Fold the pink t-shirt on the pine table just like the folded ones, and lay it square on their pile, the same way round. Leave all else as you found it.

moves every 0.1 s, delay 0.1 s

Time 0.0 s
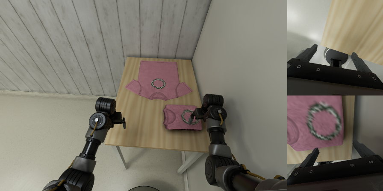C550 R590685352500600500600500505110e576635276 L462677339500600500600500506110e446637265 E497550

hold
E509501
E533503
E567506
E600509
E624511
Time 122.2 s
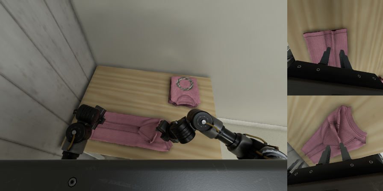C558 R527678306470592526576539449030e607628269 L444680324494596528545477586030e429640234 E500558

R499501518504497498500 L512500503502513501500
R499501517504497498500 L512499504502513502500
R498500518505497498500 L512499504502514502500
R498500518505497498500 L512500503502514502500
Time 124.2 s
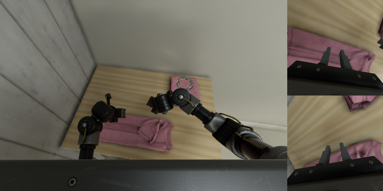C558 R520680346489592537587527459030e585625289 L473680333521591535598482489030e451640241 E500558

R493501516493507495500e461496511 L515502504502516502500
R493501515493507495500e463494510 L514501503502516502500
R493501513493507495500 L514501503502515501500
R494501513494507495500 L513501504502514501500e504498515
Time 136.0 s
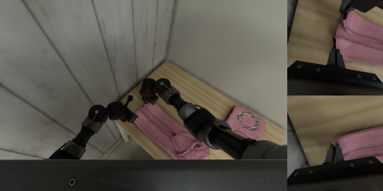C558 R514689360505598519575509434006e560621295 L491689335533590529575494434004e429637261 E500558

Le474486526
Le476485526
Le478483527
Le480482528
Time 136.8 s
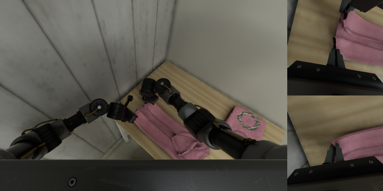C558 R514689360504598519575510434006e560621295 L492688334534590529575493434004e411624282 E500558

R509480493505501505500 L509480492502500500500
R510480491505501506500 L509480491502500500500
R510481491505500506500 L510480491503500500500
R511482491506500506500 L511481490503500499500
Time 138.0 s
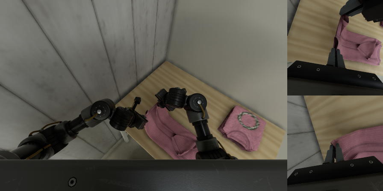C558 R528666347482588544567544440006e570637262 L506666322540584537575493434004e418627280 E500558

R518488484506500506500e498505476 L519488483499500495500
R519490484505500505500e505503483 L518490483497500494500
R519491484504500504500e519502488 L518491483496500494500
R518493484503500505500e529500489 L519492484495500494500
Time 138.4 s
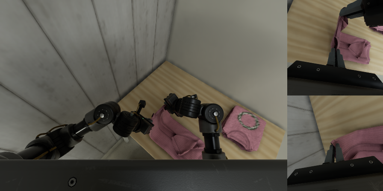C558 R537660339474581553562556445006e571640252 L514660314546581536574487434004e423630278 E500558

R519494484503500505500e538498485 L519493484495500494500
R518495484503499504495e539497482 L518494484495500495500
R517495485503499504500e538495479 L517494484496500495500
R516496486503500504500e534493476 L516496485496500495500
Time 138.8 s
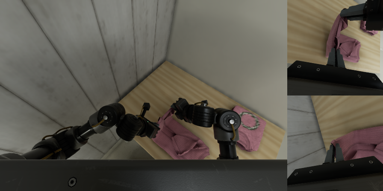C558 R545657332469576557559562448005e584639245 L522657307553579531573477436004e429631277 E500558

R515496487502500504500e532492476 L514497487497500495500
R510497491502500503500e521494483 L510498491498500497500
Re509497491
hold
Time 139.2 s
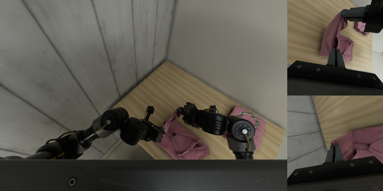C558 R551656328465573559556567450004e597637237 L528656302557577528571470437004e432633274 E500558

hold
L499500500
R500500499
hold
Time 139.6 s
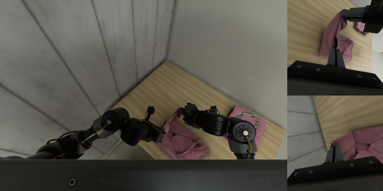C558 R551656327465573559555567451004e598636236 L528656302557577527571469437004e432633273 E500558

hold
hold
hold
hold
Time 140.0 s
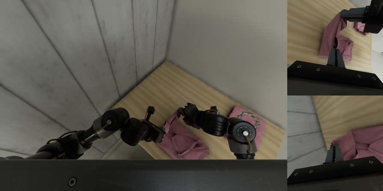C558 R551656327465573559555567451004e597636236 L528656302557577528571469437004e432633274 E500558

hold
hold
hold
R498500501500499500500 L499500501 B500500499
R498499502 B499500497
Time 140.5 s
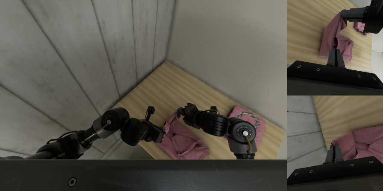C558 R551656327465573559555567451004e597636236 L528656302557577528571469437004e432633274 E500558

R498499502 L498499501500499499500 B499500494
R498499502 L498499501 B499500492
R497500502500499500500 L497500502500499500500 B499500491
R495500504 L496500503500499500500 B498500490
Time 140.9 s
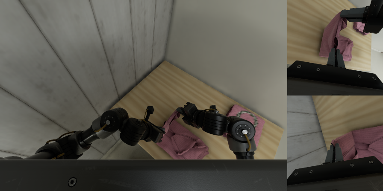C558 R550655328464573559556567451004e597636237 L528655302558577528572469437004e431633273 E500558

R494500505500498500500 L495500504500498500500 B498500488
R492500506500498500500 L494500503500498500500 B498500486
R491500506500498500500 L493500504500498500500 B497500484
R490499507500497500500 L492500504500497500500 B497500484
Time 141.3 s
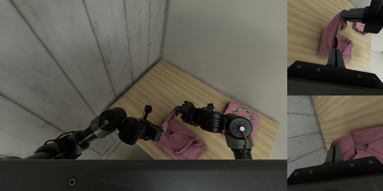C558 R547656330463573558557567452004e597637241 L526655304557577529573469439004e430633273 E500558

R489499507500497500500 L491500504500497500500 B497500482
R487500508500497500500 L491500505500497500500 B497500481
R486500508500496500500 L490500506499496500500 B496500480
R486500509501496500500 L488500506499496500500e491498503 B496500479
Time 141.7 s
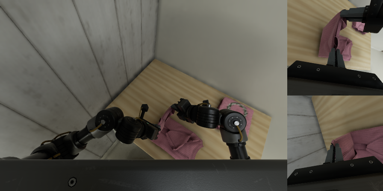C558 R543656333461573556559567455004e594637246 L522655306556577532575469442004e427633272 E500558

R484500508500496500500 L487500506500496500500e489498502 B496500478
R483499508500496500500 L488500505500496500500e489498499 B496500477
R483499509500496500500 L487499506500496500500e490499497 B496500477
R482500509500496500500 L486500506500495500500e489499496 B496500476
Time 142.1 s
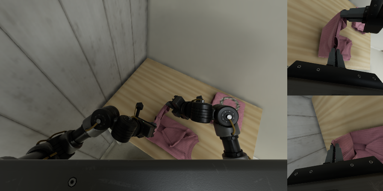C558 R536655336457573554562567458004e591637252 L517655308554577535579469447004e423632273 E500558

R480500509500495501500 L485500505500495500500e489500496 B496500476
R480499509500495500500 L485500505500495500500e489499496 B496500476
R480499508500495500500 L485500505500495500500 B496500475
R480499508501495500500 L485500505500495500500 B496500475
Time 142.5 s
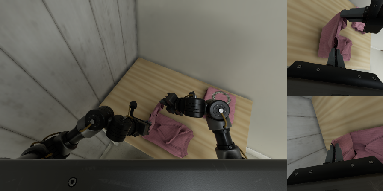C558 R529655340454573551564567462004e586637257 L512655310551577538582469452004e419632272 E500558

R479500507500495501500 L484500505500495500500 B495500475
R479499507500495500500 L484499504500495500500 B495500476
R479500506500495500500 L484500504500495500500 B496500476
R479500506500495500500 L484500503500495500500 B496500477
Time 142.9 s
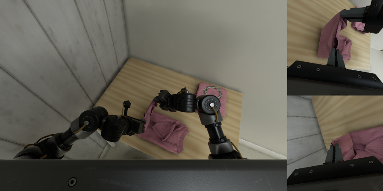C558 R521655343450573547566567467004e581637262 L506655312548577541585469458004e414631270 E500558

R479500506500495500500 L484500504500495500500 B496500478
R479499506500496500500 L484500503500495500500 B496500478
R480500504500496500500 L485500502500496500500 B497500479
R481499504500496501500 L486500501500496500500 B497500480
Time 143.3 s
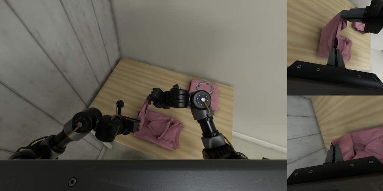C558 R511656346447573543569567472004e576636268 L498655314545577545588469465004e409631266 E500558

R481499503501495501500 L486500502500496500500 B497500481
R482500503500496500500 L487500502500496500500 B497500482
R483500503500496500500 L488499501500496500500 B497500484
R484500502500496500500 L488499500500496500500 B497500485
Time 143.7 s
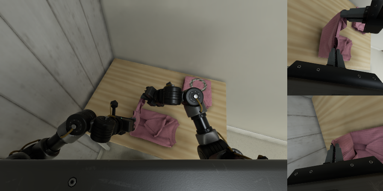C558 R503655347444573540570567477004e572635272 L492655315542577548590469470004e405630263 E500558

R485500501500497500500 L489500500500496500500 B497500487
R487499501500497500500 L489500500500497500500 B498500488
R488499501500497500500 L491500500500497500500 B498500490
R489500501 L492500500 B499500491
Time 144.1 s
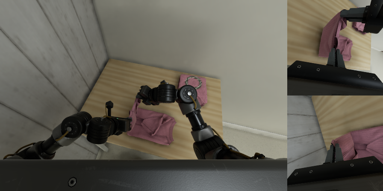C558 R497655348442573537572567480004e568633275 L488655315539577550592469475004e402629260 E500558

R490500501500498500500 L493500500500498500500 B499500493
R492500500 L494500500500498500500 B499500495
R494499500501498500500 L495500499 B499500497
R495499499 L496499498500499500500
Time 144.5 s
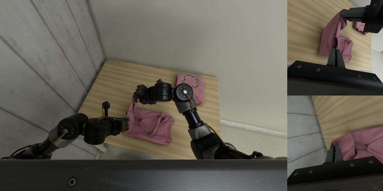C558 R493656348441573535572567482004e566633276 L485655315538577551592469478004e400629258 E500558

R496500500 L497499499500499499500
R497500500 L498500500
R498500500500499500500 L499501500500499500500e499501491
Le499501494
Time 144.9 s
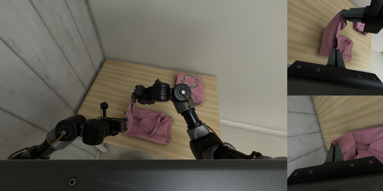C558 R491655348441573535573567484004e565632276 L483655315538577551593469479004e399629256 E500558

L500500499
hold
hold
hold
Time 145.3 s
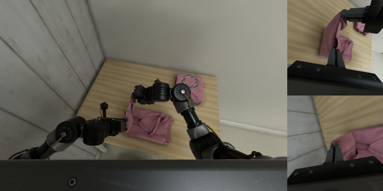C558 R490656348441573535573567484004e565632277 L483656315537577552593469480004e399629255 E500558

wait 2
R507499498 L507499498499500499500
R514499497 L514499497
R519500496 L519500496498501499500e513501520
R520501496500500501500 L520501495497501499500e514501522
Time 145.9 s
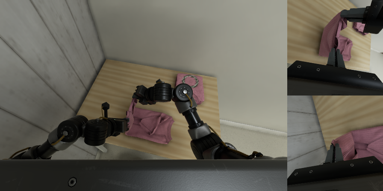C558 R493655347441573535573567484004e567633276 L486655314538577551593468480004e401630257 E500558

R521502495 L520502495497501498500e515502518
R521503495e522501498 L521504495497501498500e517504511
R521502495e528499500 L522504494497501498500
R522502496e528498498 L522503494497501498500
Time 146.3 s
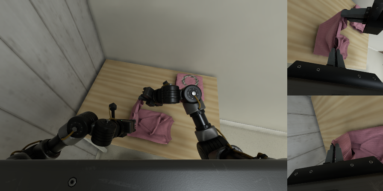C558 R501656345440572535572567484004e574633274 L494656312540578548592465480004e407631264 E500558

R523504495500500501500e528498496 L522504495497501498500
R522505495e530498496 L522504495497502498500
R522505495e527498494 L522505495497501498500
R522505495500500501500 L522505495497501498500
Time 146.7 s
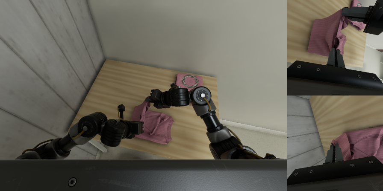C558 R509657344440572535572568484004e586633273 L502658311542579545591463480004e415633265 E500558

R523507495 L522507494497501499500
R523509494499500500500 L522508494498501501500
R522510495499499500500 L522510494498501504500
R522513495 L522512495498501505500
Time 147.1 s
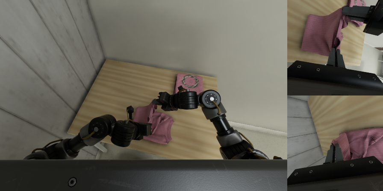C558 R520660341439572535572568484004e594632269 L513661308544580540590461480004e421634266 E500558

R522515496499499500500 L523515495498501504500
R521516496 L522517495498501504500
R520518496499500499500 L519518495498501504500
R518518495 L517518495498501504500
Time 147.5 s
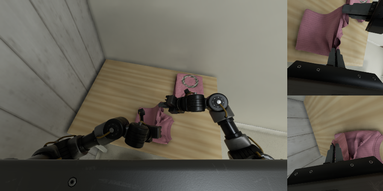C558 R529666339439572533572568484004e600632265 L522666306539584538592466480004e429634271 E500558

R517518496499499499500 L516518496499501504500
R516518497 L516517495499501504500
R514517497 L514517496500501505500
R513518497499500499500 L513518497500501505500
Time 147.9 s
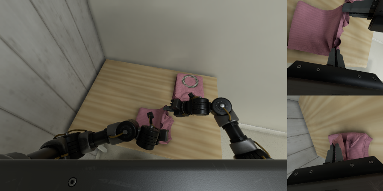C558 R536674338440573531573567484004e604632261 L529674305534587536594472480004e436632277 E500558

R512518497 L511518497501500505500
R511518497499500499500 L510517497501500505500
R510517498500500499500 L509517497500500505500
R509517498500500499500 L509517497500501505500
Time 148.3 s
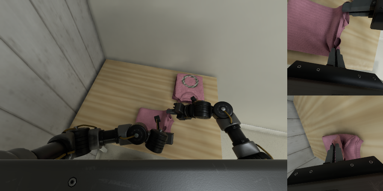C558 R541682337440574530574566483004e605632259 L534681304528589537595479479004e443630282 E500558

R508517498500500499500 L508517497500500504500e517496506
R506515498499500499500 L506515498500500504500
R503509499 L504509499
R501503500
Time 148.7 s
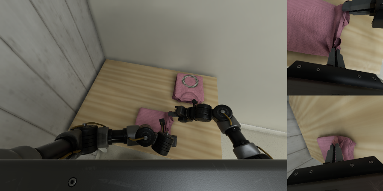C558 R544688336441575530574565483004e606632257 L537688303523590537596484479004e450628284 E500558

hold
hold
R500500500
hold
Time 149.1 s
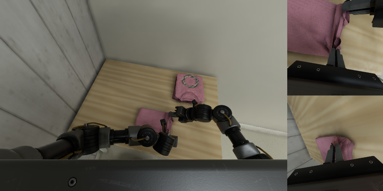C558 R545689336442576529575564483004e606632257 L538689303522591537597486479004e451628284 E500558

R500501500 L500501499
R500501500
R500501500
L500500500
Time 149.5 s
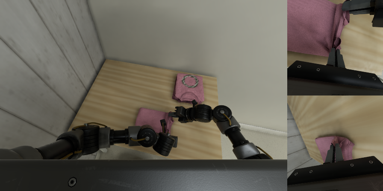C558 R545690336441576529575564483004e606632257 L538689302521591537597486479004e450628284 E500558

hold
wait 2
R501504500501499502500 L501505499501500502500
R502508500501499504500 L502509499501500504500
R503510499501500506500 L503511499501500504500
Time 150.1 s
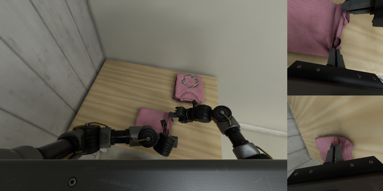C558 R545690336441575529574565484004e606632257 L538690302521591537597487479004e451628284 E500558

R503510499501501506500 L503512499500500504500
R503510499502501506500 L503512499501500504500
R503509500502500505500 L502510499501500504500
R502506500 L501506499
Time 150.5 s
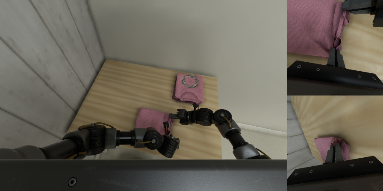C558 R546695335434569531568572485004e605632256 L539696302515591538597494478004e456627284 E500558

hold
hold
hold
hold
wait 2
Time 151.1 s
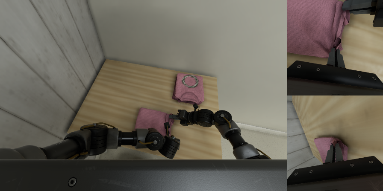C558 R547696335433568531567573485004e606632256 L539697302514591539597495478004e458627284 E500558

R500500500500500500518 L500500500500500500519
hold
hold
hold
hold
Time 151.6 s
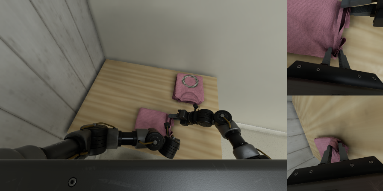C558 R547696335433568531567573485022e605632256 L539697302514591539597495478023e458627284 E500558

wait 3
R499500500
hold
R499500500
hold
hold
R504495497 L498493496
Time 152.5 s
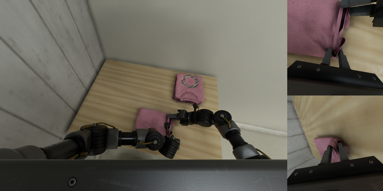C558 R547696335433568531567573485022e605632256 L539697302514591539597495478023e458627284 E500558

R509490494 L497486492
R514486493 L497482491
R515485492 L497480493
R517483495500501498500 L497479497500500498500
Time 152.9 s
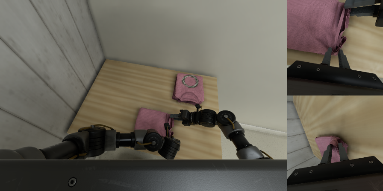C558 R550693334433568531567573485022e609631254 L539692300514591539597494478023e456628282 E500558

R517483496500501495500 L497480499499500496500
R516484496501502494500 L496481501499500494500
R515484497501502494500 L496482501498500494500
R514485497500501495500 L496485502499500495500
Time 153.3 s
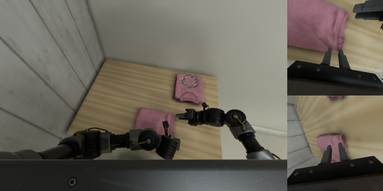C558 R556687332437571532570570485022e614629250 L537684299517591538597490478023e451630279 E500558

R513488498500501495500 L497487502499500495500
R509493499 L498492501
hold
L500500500
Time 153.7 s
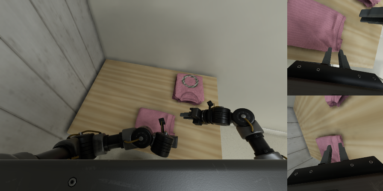C558 R562681331443575534575564483022e619627249 L536678299524590536596482479023e447632276 E500558

hold
hold
B501500496
B503500485
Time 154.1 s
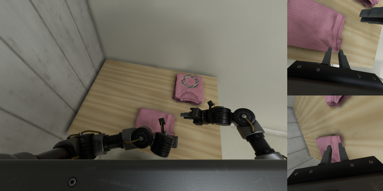C558 R562681331443575534575564483022e619627249 L536678299524590536596483479023e447632276 E500558

B505500468
R501499500 L501499500 B508500453
B511499441
L502499500 B512499433
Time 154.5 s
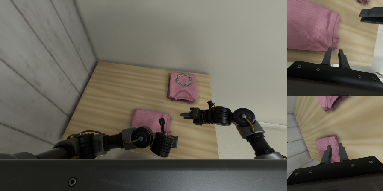C558 R562680331443575534575564483022e619627249 L536678299524590536596483478023e447632277 E500558

R501500500 B512499430
B512499432
B512499437
B510499447
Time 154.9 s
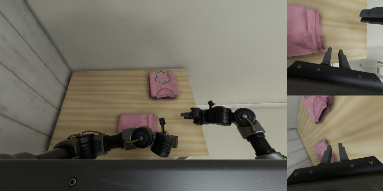C558 R562680331443575534575564483022e620626246 L536678299524590536596483479023e449632278 E500558

B507500461
R499500500 L499500500 B504500477
hold
R497501500 L498501499
